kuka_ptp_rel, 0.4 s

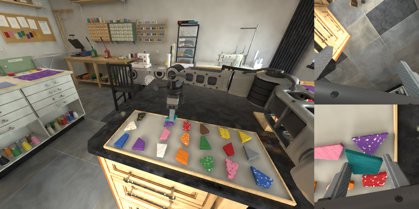R joints 96 46 -96 79 -86 88 -22, 526 -288 73, 1 -1 -100, 81 -59 1, 54. L joints 15 140 34 99 -24 115 -145, 218 263 432, 0 0 -100, 0 100 0, 110. Torso joints 450. Base. Head -23 31. Camera 123 -35 412, 79 -34 -51, -39 -92 0

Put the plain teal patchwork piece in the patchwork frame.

R: PTP_REL {A1 4.93, A2 22.38, A3 -3.16, A4 20.81, A5 -0.40, A6 1.11, A7 23.77}
R: GRIP(46.5)
L: PTP_REL {A1 -0.04, A2 0.05, A3 0.02, A4 -0.11, A5 0.01, A6 0.05, A7 -0.03}
